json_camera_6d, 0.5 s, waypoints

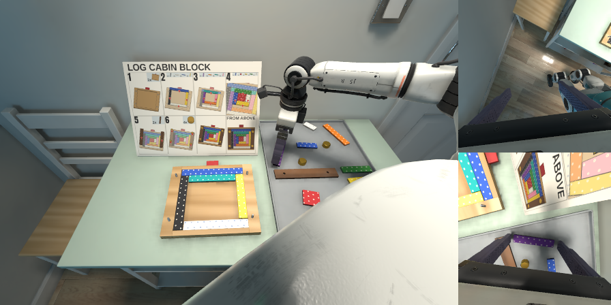R 171 -22 674, 0 67 75, 35 -70 62, 125. L -439 257 62, 0 67 74, 82 -42 38, 128. Base. Head -34 48. Camera 525, 0 -67 -74
{"right": {"position": [0.171, -0.022, 0.674], "rotation": [-0.938, -0.260, 0.229, 0.347, -0.700, 0.625], "gripper": 0.125}, "left": {"position": [-0.439, 0.257, 0.062], "rotation": [-0.566, -0.613, 0.551, 0.824, -0.421, 0.379], "gripper": 0.128}, "base": [0.000, 0.000, 0.000], "head": [-0.600, 0.837]}

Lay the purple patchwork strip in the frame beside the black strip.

{"right": {"position": [0.171, -0.009, 0.687], "rotation": [-0.938, -0.260, 0.229, 0.346, -0.700, 0.625], "gripper": 0.125}, "left": {"position": [-0.439, 0.257, 0.062], "rotation": [-0.566, -0.613, 0.551, 0.824, -0.421, 0.379], "gripper": 0.128}, "base": [0.000, 0.000, 0.000], "head": [-0.598, 0.837]}
